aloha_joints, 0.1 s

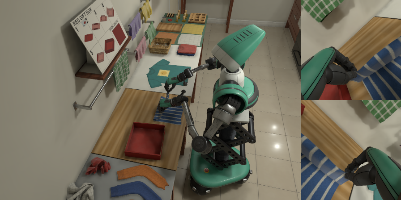R joints 35 48 -46 132 15 -76 53, 467 -111 114, 24 3 -97, 96 16 24, 0, tips 16 39 125, 22 52 126, 8 51 125, -13 47 122, -28 49 109. L joints 36 48 -48 133 16 -76 54, 466 106 116, 24 -4 -97, -96 17 -24, 0, tips 16 -43 125, 22 -53 126, 6 -52 126, -12 -47 121, -27 -49 109. Torso joints 256. Base. Camera 193 1238 1303, 22 -70 -68, -97 -25 -6
[0.631, 0.840, -0.833, 2.315, 0.273, -1.324, 0.942, 0.00, 0.016, -0.043, 0.125, 0.022, -0.053, 0.126, 0.006, -0.052, 0.126, -0.012, -0.047, 0.121, -0.027, -0.049, 0.109, 0.607, 0.836, -0.811, 2.310, 0.265, -1.323, 0.925, 0.00, 0.016, 0.039, 0.125, 0.022, 0.052, 0.126, 0.008, 0.051, 0.125, -0.013, 0.047, 0.122, -0.028, 0.049, 0.109, 0.256, 0.000, 0.000, 0.000]

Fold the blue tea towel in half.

[0.576, 0.887, -0.866, 2.381, 0.191, -1.307, 1.004, 0.00, 0.022, -0.086, 0.097, 0.019, -0.028, 0.113, 0.005, -0.040, 0.119, -0.012, -0.047, 0.121, -0.027, -0.050, 0.109, 0.539, 0.872, -0.826, 2.373, 0.192, -1.312, 0.971, 0.00, 0.022, 0.085, 0.097, 0.019, 0.025, 0.112, 0.005, 0.038, 0.118, -0.013, 0.048, 0.122, -0.028, 0.049, 0.109, 0.256, 0.000, 0.000, 0.000]
